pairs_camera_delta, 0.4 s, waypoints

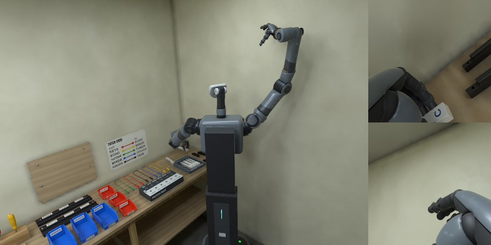R 505 -561 1465, -32 16 93, 20 -95 23, 96, tips 17 -13 122, 29 106 123, 6 107 125, -18 107 121. L 19 272 2357, 10 94 34, -72 31 -63, 16, tips 17 -28 123, 25 -61 125, 6 -62 124, -13 -41 63. Base. Camera 1916, -8 -95 -32

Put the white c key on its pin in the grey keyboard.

R: position x=+0 y=+0 z=-1 | L: position x=-2 y=-29 z=-79 rotation rx=+0.0 ry=+0.5 rz=+0.2 grip=-15 thumb thumb_x=+3 thumb_y=-28 thumb_z=-10 index index_x=-1 index_y=+16 index_z=-6 middle middle_x=+0 middle_y=+12 middle_z=-6 ring ring_x=+0 ring_y=+0 ring_z=-5 | base forward=+0 left=+0 turn_left=+0.0
